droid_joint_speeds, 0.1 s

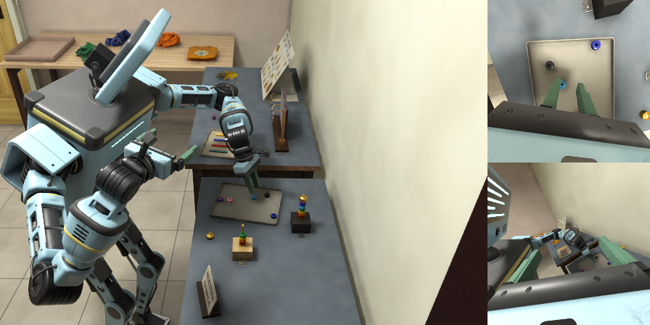R joints 77 45 -12 115 -55 67 -14, 411 -158 462, 5 100 -7, 99 -5 -14, 110. L joints 92 53 -80 118 -119 80 59, 495 231 67, 33 -4 -94, -10 -99 1, 31. Torso joints 449. Base. Camera 900 -931 1014, -30 77 -56, 93 37 1

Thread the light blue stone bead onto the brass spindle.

[0.01, 0.00, -0.01, 0.01, -0.01, -0.01, 0.01, 0.00, -0.16, 0.07, -0.05, -0.04, -0.14, -0.18, -0.05, 0.72, 0.000, 0.000, 0.000, 0.00]
